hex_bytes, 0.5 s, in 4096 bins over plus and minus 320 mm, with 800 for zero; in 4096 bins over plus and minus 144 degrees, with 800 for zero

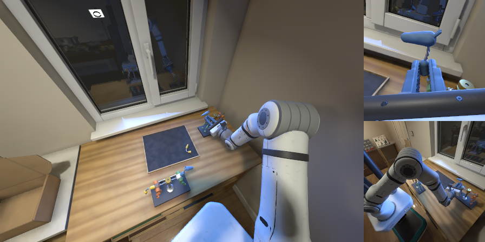R 169 572 556, -50 6 86, 80 -34 49, 13. Base. Head 52 47. Camera 1547, 0 73 68, 100 0 0

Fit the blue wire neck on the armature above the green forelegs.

7FF7F984E8027DE701FFF800800800800800
